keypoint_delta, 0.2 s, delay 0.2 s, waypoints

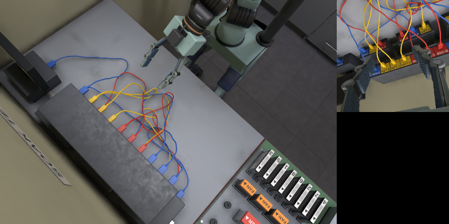R 41 709 370, -48 80 -35, 59 0 -81, 80. Base. Camera 1786, 11 94 32, 99 -12 0

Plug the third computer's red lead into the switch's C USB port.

R505492525502504508497504504 B500500500
